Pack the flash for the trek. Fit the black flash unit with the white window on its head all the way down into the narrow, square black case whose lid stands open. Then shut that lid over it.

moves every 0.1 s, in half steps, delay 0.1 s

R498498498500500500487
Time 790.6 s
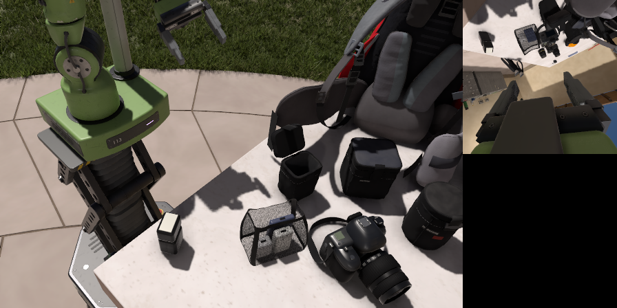C546 R491603427554552434584476549094e417537449

R495502492504504498500
R493508483508512495500
R489516467515522493500
R486526453523532490500
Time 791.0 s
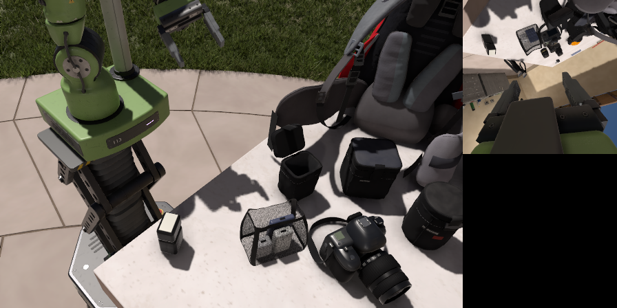C546 R490605424549555433587470539081e418537449

R483532441529540488500
R481534437531546485500
R479536436531546483500
R479536436533546483500
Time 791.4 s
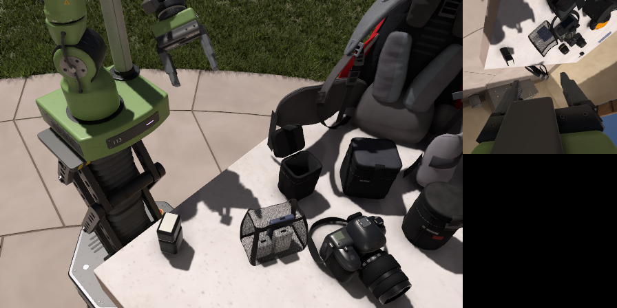C546 R486613410533566433590456501081e420537447

R479536436533546485500
R479536436533546485500
R481536435531546483500
R481534435531546483500
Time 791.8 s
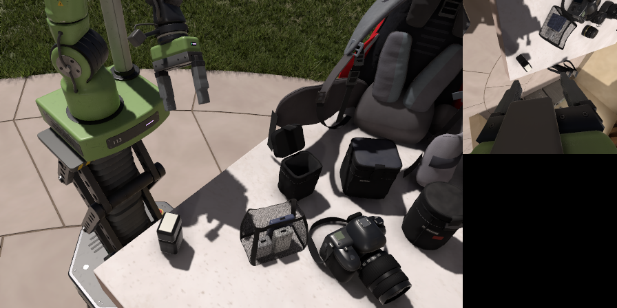C546 R482622396519579441577451459081e424537444

R479534436533546485500
R479536436533546485500
R479536438531544483500
R481538437531544483500
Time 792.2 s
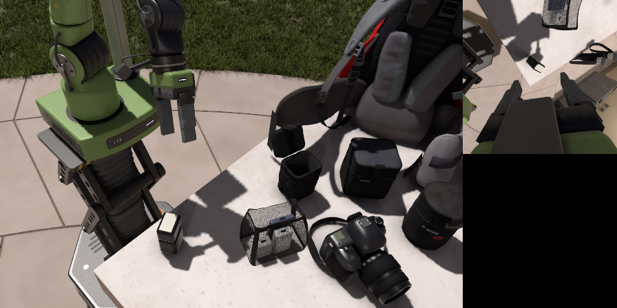C546 R479630382511590457550458425081e430538436

R481540439533546483500
R481540439533546483500
R481544443531546485500
R484548447531546485500
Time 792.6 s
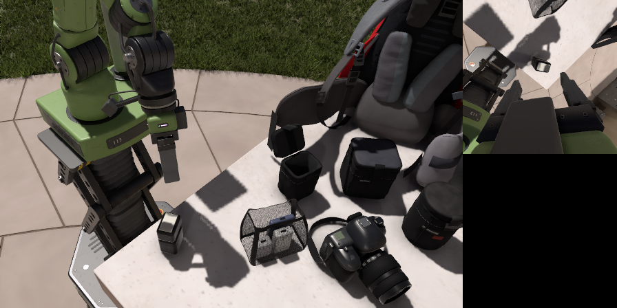C546 R475640369509597477515475404081e438543423

R486550453529542484500
R489550461527538486500
R492542475521530488500
R497532488513520491500
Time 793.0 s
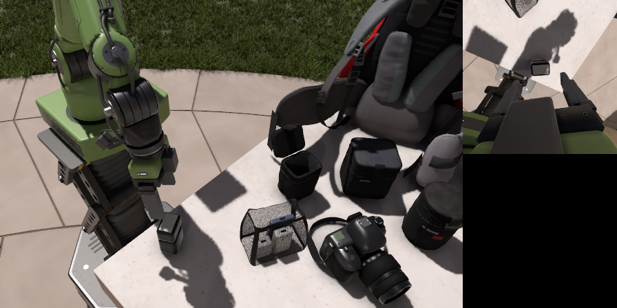C546 R473651360515599493485496401081e441550407

R500520496508512495500
R500512500504506498500
hold
R498500502
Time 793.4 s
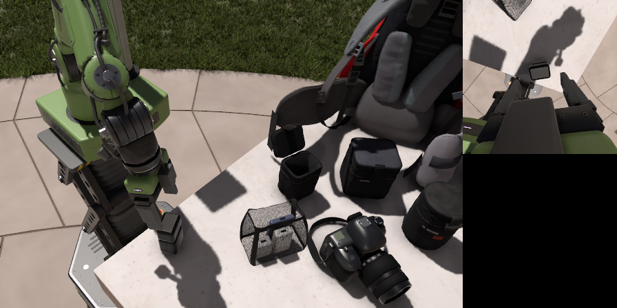C546 R473655359517599496479500402081e441553403

R498498502500500500500
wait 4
R496496500
hold
R496496502
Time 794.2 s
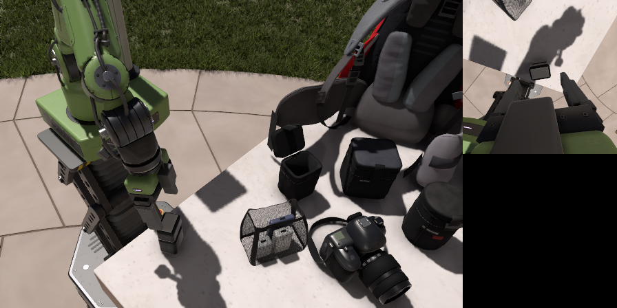C546 R473654359517599496479500402081e441552403

hold
hold
R500512500
R502530500
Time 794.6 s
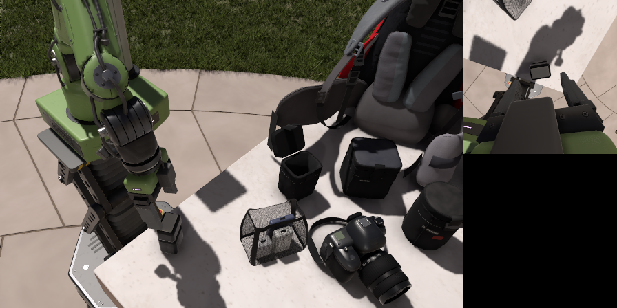C546 R473655359517599496479500402081e441553403

R504542500
R504546500500502498500
R502538500
R500528500
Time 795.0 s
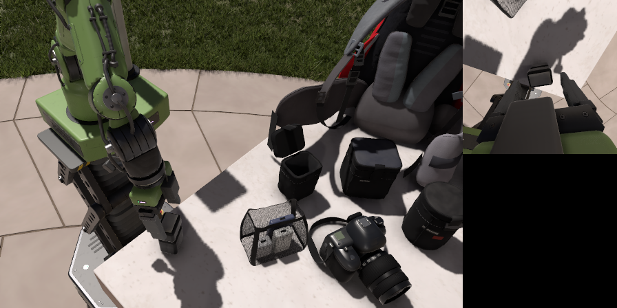C546 R474665359517598496478500402081e445558398

R498516502
R498508502
R500502500
R498500500
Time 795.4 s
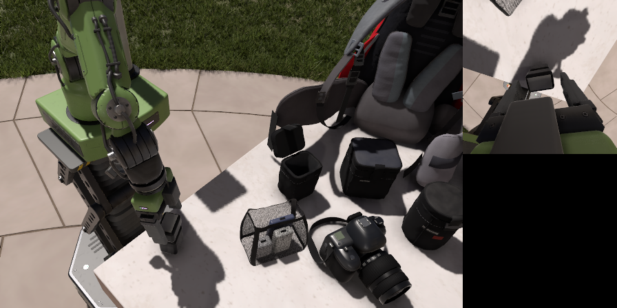C546 R475668359517598496478500402081e446559397

hold
hold
R498498500500500500460
R498498500500500500460
R498498502500500500460
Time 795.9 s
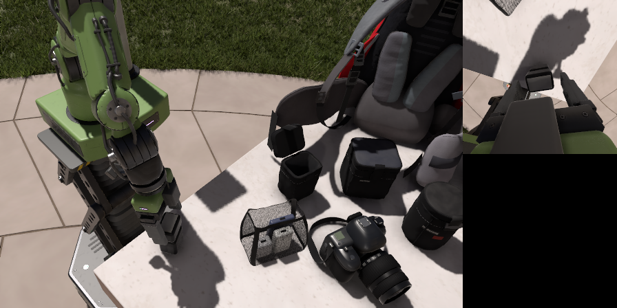C546 R475668359517598496478500402073e446559397

R498496502500500500460
R498496500500500500460
R500496500500500500490
R498494502500500500490
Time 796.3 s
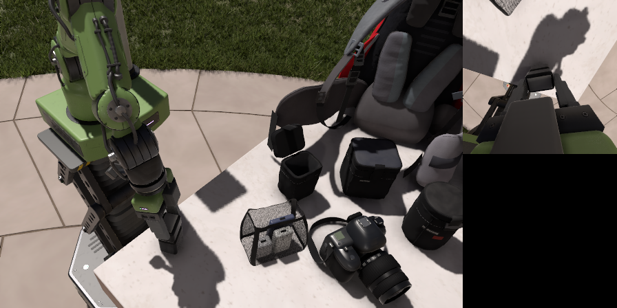C546 R475668359517598496478500402055e446559397

R500482502500500500490
R502466504
R515456509498504500500
R530452518500510500500
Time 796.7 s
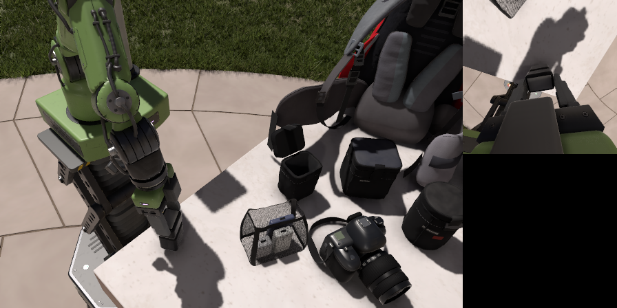C546 R476662360517598496477500403055e445556400

R546448526500514500500
R559446533500518498500
R565444537500520498500
R565442537500520498500
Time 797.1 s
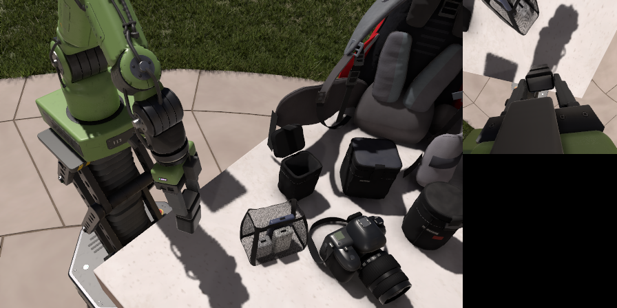C546 R489651366516598494464500407055e446552408

R567444539500522498500
R572446542500522498500
R578452544498522498500
R582458545498524498500
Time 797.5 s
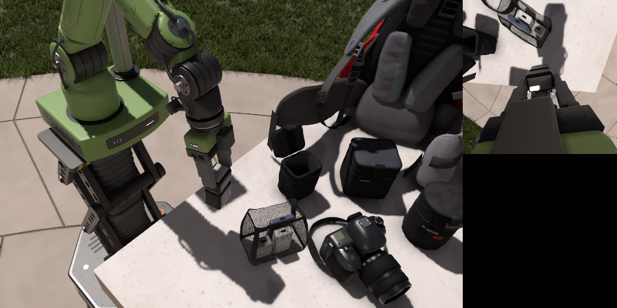C546 R505640375516598490449500414055e450550416

R584466547500526498500
R586474547500526498500
R588482549498524496500
R588488549498524496500
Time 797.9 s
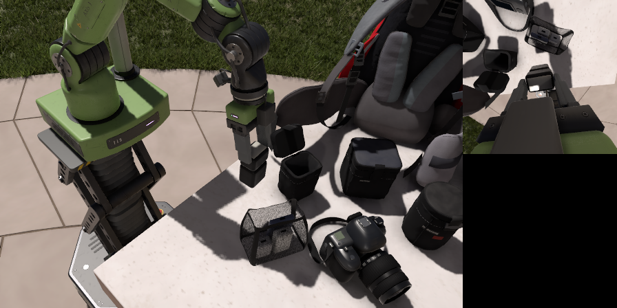C546 R525635386514598487433500426055e461555421

R590492549498526498500
R588496549500526500500
R580502543502522500500
R567504535502520500500
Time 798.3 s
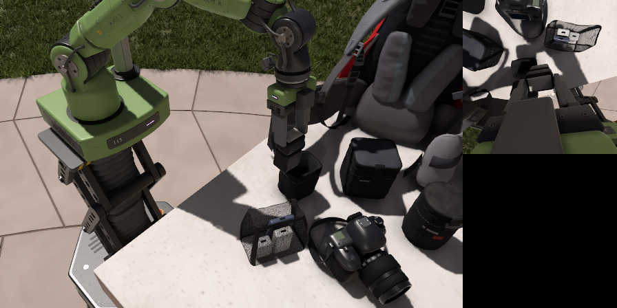C546 R544635397511598484420499440055e477568427

R544506524502514500500
R525506516502508500500
R511506507502506500500
R502504502
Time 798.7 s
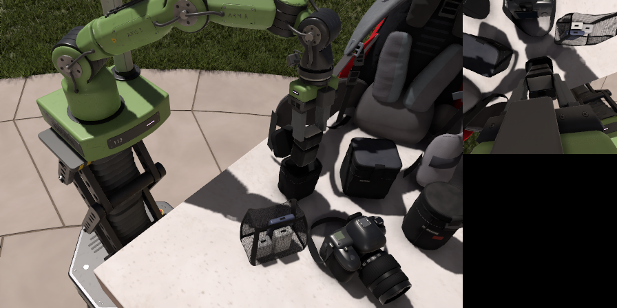C546 R552637401509599485415499447055e485579430

R498500500
R496498500
hold
hold
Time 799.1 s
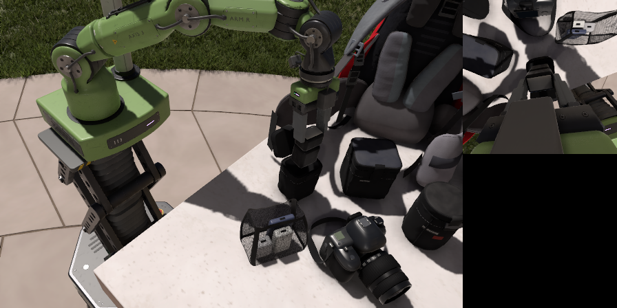C546 R552638401509599485415500447055e485579430

hold
hold
hold
R494494499
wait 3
R494508502
R494518502500502498500
